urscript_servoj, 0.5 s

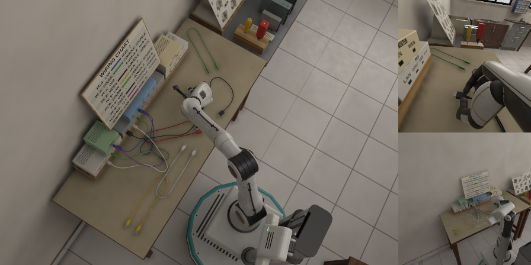R joints 25 18 104 -69 49 119, 611 -393 30, 43 -15 -89, -34 -94 0, 5, tips 24 47 154, 25 83 157, 9 64 90, -14 61 80, -31 60 73. Torso joints 375. Base. Camera 204 416 1973, 13 -31 -94, -85 -52 6
servoj([0.4439, 0.3200, 1.8121, -1.2080, 0.8620, 2.0709])
rq_move(246)
set_thumb([0.024, 0.047, 0.154])
set_index([0.025, 0.083, 0.157])
set_middle([0.009, 0.064, 0.090])
set_ring([-0.014, 0.061, 0.080])
set_little([-0.031, 0.060, 0.073])
set_torso([0.375])
set_base([0.000, 0.000, 0.0000])

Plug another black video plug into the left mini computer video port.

servoj([0.4301, 0.3944, 1.6866, -1.2454, 1.2128, 2.1469])
rq_move(255)
set_thumb([0.027, 0.062, 0.148])
set_index([0.028, 0.069, 0.149])
set_middle([0.009, 0.064, 0.089])
set_ring([-0.014, 0.061, 0.079])
